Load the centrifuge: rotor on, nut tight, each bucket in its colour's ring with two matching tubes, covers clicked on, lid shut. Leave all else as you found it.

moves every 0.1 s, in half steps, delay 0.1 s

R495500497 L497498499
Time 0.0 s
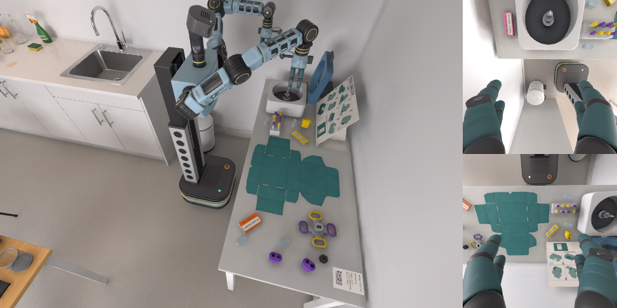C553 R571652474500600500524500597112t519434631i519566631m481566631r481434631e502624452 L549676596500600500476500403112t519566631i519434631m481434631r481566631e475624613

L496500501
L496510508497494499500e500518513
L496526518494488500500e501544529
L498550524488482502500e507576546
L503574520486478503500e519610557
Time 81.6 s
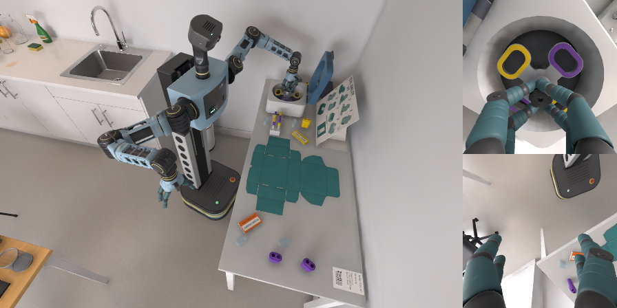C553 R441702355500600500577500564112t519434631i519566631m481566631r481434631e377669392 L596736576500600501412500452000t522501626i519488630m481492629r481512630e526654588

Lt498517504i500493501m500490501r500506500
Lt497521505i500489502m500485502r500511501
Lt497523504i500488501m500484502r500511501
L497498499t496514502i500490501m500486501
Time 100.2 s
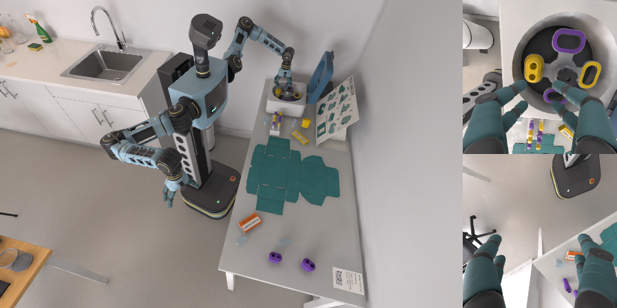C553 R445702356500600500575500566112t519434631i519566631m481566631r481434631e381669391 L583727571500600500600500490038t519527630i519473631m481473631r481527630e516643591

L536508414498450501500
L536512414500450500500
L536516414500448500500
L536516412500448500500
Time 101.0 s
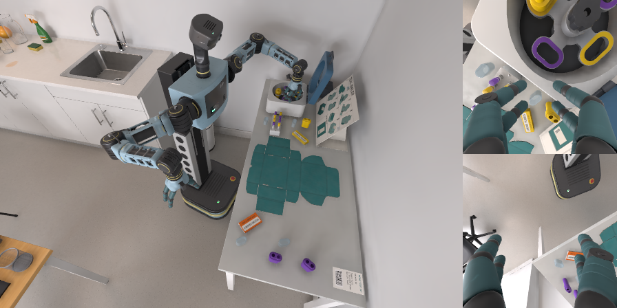C553 R445702356500600500575500566112t519434631i519566631m481566631r481434631e381669391 L596731542500600500588501547038t519527630i519473631m481473631r481527630e535664586

L539520415500450500500
L543526420502450499500
L548532429501450497500
L555538437501448497500
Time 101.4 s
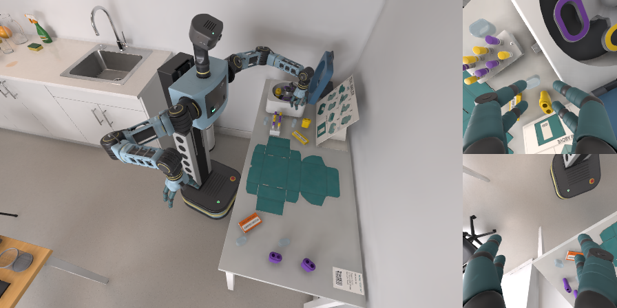C553 R445702356500600500575500566112t519434631i519566631m481566631r481434631e381669391 L603735528499600500571501570038t519527630i519473631m481473631r481527630e544679576

L560540448499450498500
L564540459499452498500
L560538471501458497500
L551532483501466497500
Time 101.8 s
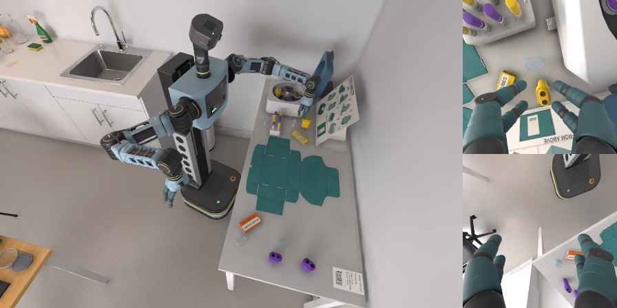C553 R445702356500600500575500566112t519434631i519566631m481566631r481434631e381669391 L613741518499600500548501588038t519527630i519473631m481473631r481527630e551687563

L535522490501478497500
hold
hold
L501500502499498498500
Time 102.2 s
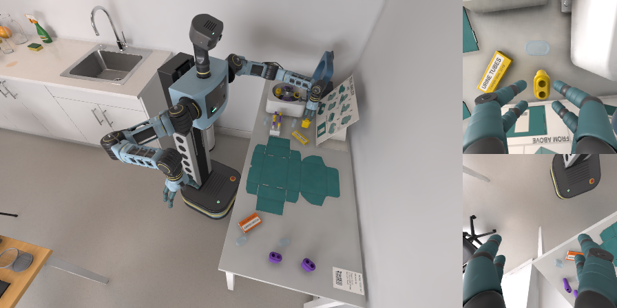C553 R445702355500600500575500566112t519434631i519566631m481566631r481434631e381669391 L620746515499600500534500594038t519527630i519473631m481473631r481527630e555690555

hold
hold
L502510506500498500500t500503500i500497500m500497500r500503500
L503522509500496500500
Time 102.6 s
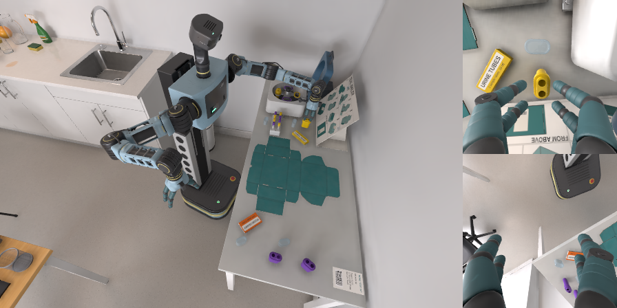C553 R445702356500600500575500566112t519434631i519566631m481566631r481434631e381669391 L620746516500600500533500594038t519527630i519473631m481473631r481527630e555690555

L503534509
L502538506499498498500t500501501r500501501
L501536504
L499530503
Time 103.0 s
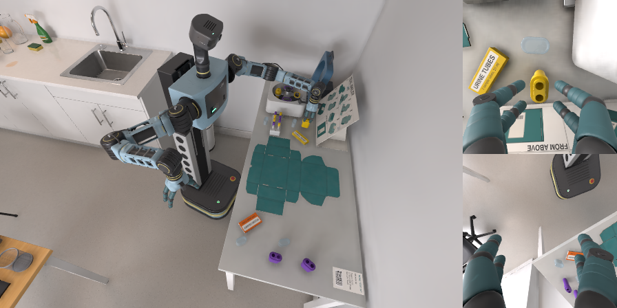C553 R445702356500600500575500566112t519434631i519566631m481566631r481434631e381669391 L621750517500600500532500595043t519530631i519470631m481470631r481530631e555691554

L498520501
hold
hold
hold
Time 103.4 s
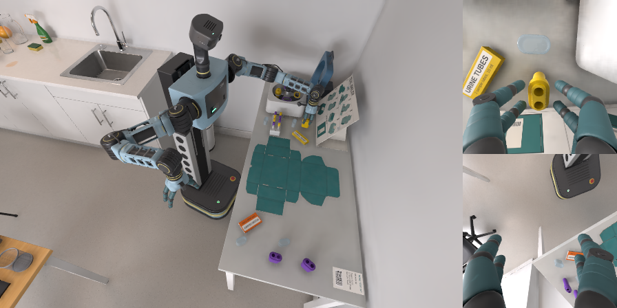C553 R445702356500600500575500566112t519434631i519566631m481566631r481434631e381669391 L621755517500600500531500595043t519530631i519470631m481470631r481530631e554692554

hold
hold
hold
L499498503
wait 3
Lt500488500i500511501m500511501r500488500
Lt500487500
Lt500492500i500511500m500511500r500489500
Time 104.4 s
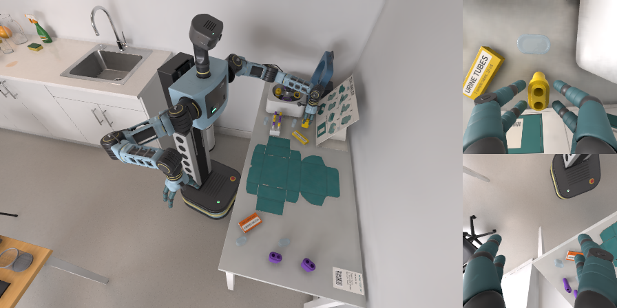C553 R445702356500600500575500566112t519434631i519566631m481566631r481434631e381669391 L621755517500600500531500595034t519524632i519474631m481474631r481525631e554692554

Lt500495498i500508498m500508498r500492498
Lt500488495i500519493m500518493r500483493
Lt500481492i500528487m500527487r500473487
L497488503500502500500t500483493i500525489m500524489r500476489
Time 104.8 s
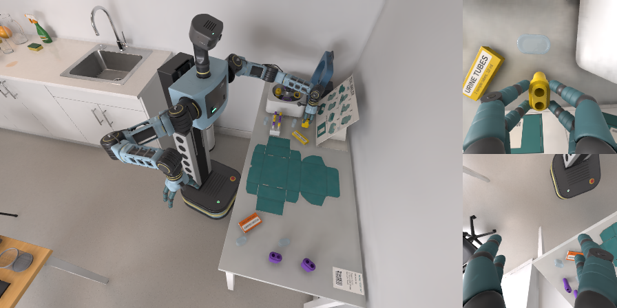C553 R445702356500600500575500566112t519434631i519566631m481566631r481434631e381669391 L621755517500600500531500595025t519520631i519478631m481479631r481520631e554692554

L495468504500504500500t500488495i500520491m500519492r500481492
L489446510500512500500i500520492
L479434518500526500500
L470426525500538500500t499488496
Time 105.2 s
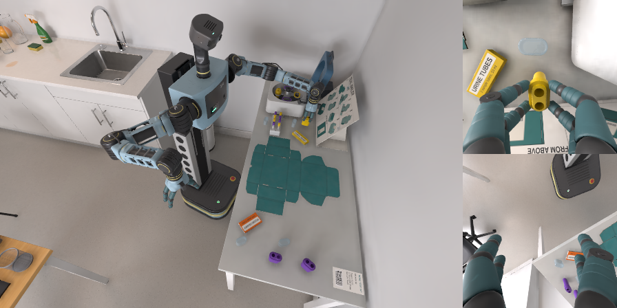C553 R445702356500600500575500566112t519434631i519566631m481566631r481434631e381669391 L620749518500600500535500594025t519519630i519478631m481479631r481520631e554691556

L463424529500546500500t499486495i500523490m500522491r500479491
L462422532500548500500t499484494i500526489m500525489r500476489
L460422532501550502500t500482493i500529487m500527487r500473487
L460422532501550502500i500528487
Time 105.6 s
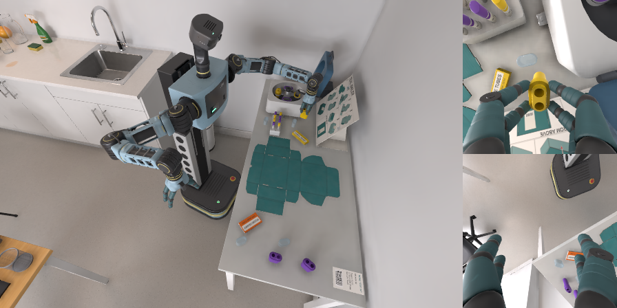C553 R445702356500600500575500566112t519434631i519566631m481566631r481434631e381669391 L615737522501600500558499582024t519519630i519479631m481479631r481519631e551686564

L461424534501552502500r500474488
L464432542501552502500
L465446554499550503500
L470460567499550503500
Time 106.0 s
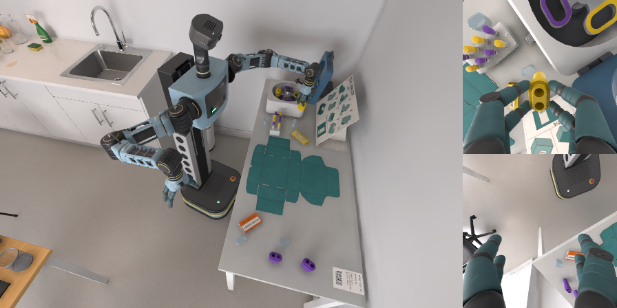C553 R445702356500600500575500566112t519434631i519566631m481566631r481434631e381669391 L609725528501600500579499561024t519519630i519479631m481480631r481519631e548679572

L478472577500550500500
L490480584500550500500
L502486588500550500500
L511486589501550502500
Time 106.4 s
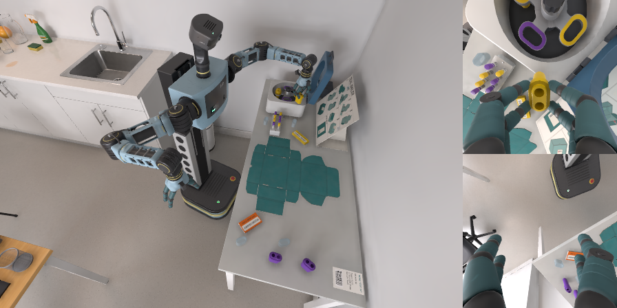C553 R445702356500600500575500566112t519434631i519566631m481566631r481434631e381669391 L606720541501600499593500536024t519519630i519479631m481480631r481519631e541671580

L516486590501550502500
L518486589500550500500
L518488589500550500500
L519490587501550497500
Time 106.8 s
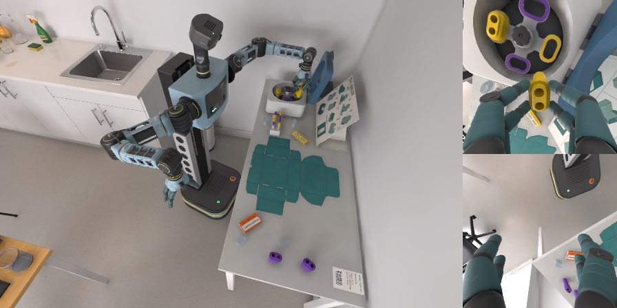C553 R445702356500600500575500566112t519434631i519566631m481566631r481434631e381669391 L609718555499600499600501508024t519519630i519479631m481480631r481519631e538667584

L517492583502550499500
L516504571502542499500
L510526556502532499500
L506546536
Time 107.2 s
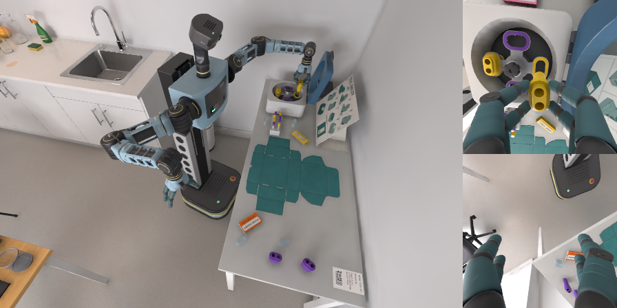C553 R445702356500600500575500566112t519434631i519566631m481566631r481434631e381669391 L612718568499600499598501482024t519519630i519479631m481480631r481519631e537666584

L502554518
L500546506
L498528501499502498500
hold
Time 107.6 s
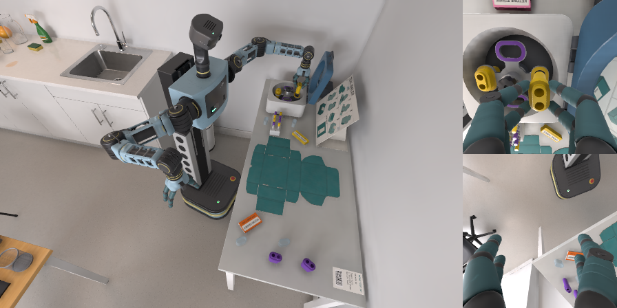C553 R445702356500600500575500566112t519434631i519566631m481566631r481434631e381669391 L612726572499600500597500477024t519519630i519479631m481480631r481519631e537667584

Lt499488497i501521492m501519493r501481493
Lt499489497i501520492m501519493r501481493
Li501520492m501519493r501481493
L498500501i501520492m501519493r501481492
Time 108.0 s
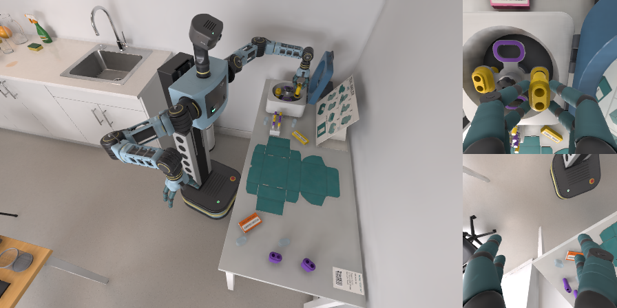C553 R445702356500600500575500566112t519434631i519566631m481566631r481434631e381669391 L612727572500600499597500476025t519520631i519479631m481479631r481520631e537667584

L499508498500502500500
L499518496
L497524497
L497526499500502500500
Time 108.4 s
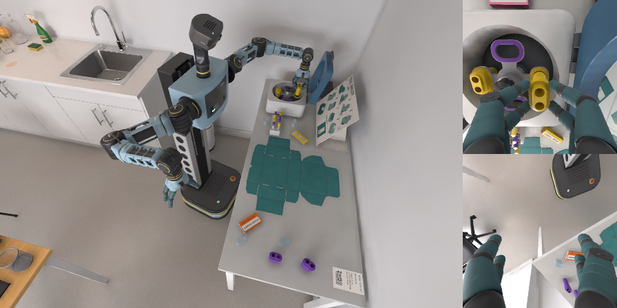C553 R445702356500600500575500566112t519434631i519566631m481566631r481434631e381669391 L612729571500600499597500475025t519520631i519479631m481479631r481520631e537667584

L497532499
L497538499
L497546499
L498548501
